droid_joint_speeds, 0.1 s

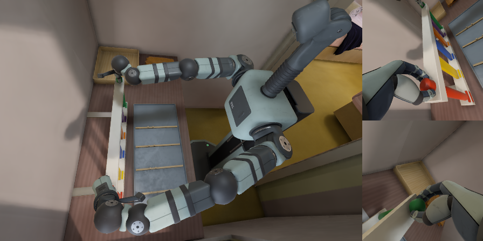R joints 102 -15 -17 24 55 -69 37, 665 -246 1057, 0 0 -100, 21 -98 0, 23, tips 11 21 104, 20 56 105, 6 58 105, -9 36 47. L joints 108 26 20 35 -24 -65 -58, 661 279 1057, 0 -1 -100, -48 88 -1, 23, tips 14 -21 104, 20 -55 105, 6 -57 105, -9 -37 47. Torso joints 778. Base. Camera 546 391 1727, -22 -49 -84, -98 11 19

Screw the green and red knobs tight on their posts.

[0.00, 0.00, -0.01, 0.00, -0.01, -0.01, 0.01, 0.90, 0.000, 0.000, 0.000, 0.000, 0.000, 0.000, 0.000, 0.000, 0.000, 0.000, 0.000, 0.000, -0.01, 0.00, 0.01, -0.01, 0.00, -0.01, 0.00, 0.90, 0.000, 0.000, 0.000, 0.000, 0.000, 0.000, 0.000, 0.000, 0.000, 0.000, 0.000, 0.000, 0.000, 0.000, 0.000, 0.00]
